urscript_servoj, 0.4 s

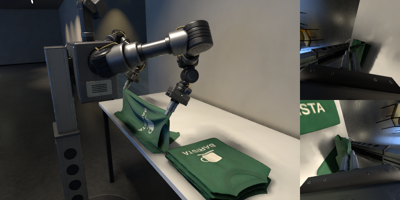R joints 110 38 -126 119 -73 37 73, 335 -297 186, -58 0 -82, -82 1 58, 5. L joints 112 42 -128 118 -76 37 66, 336 332 186, -58 0 -82, 82 0 -58, 7. Torso joints 761. Base. Camera -163 -1207 555, 39 88 -28, 91 -42 -4
servoj([1.9233, 0.6713, -2.1917, 2.0768, -1.2665, 0.6487, 1.2806]) # right
rq_move(243) # right
servoj([1.9466, 0.7330, -2.2363, 2.0512, -1.3242, 0.6395, 1.1521]) # left
rq_move(239) # left
set_torso([0.761])
set_base([0.000, 0.000, 0.0000])

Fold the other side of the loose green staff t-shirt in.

servoj([1.8721, 0.6124, -2.2397, 1.9410, -1.2469, 0.6363, 1.1933]) # right
rq_move(240) # right
servoj([1.8775, 0.6784, -2.2596, 1.9145, -1.3135, 0.6195, 1.0697]) # left
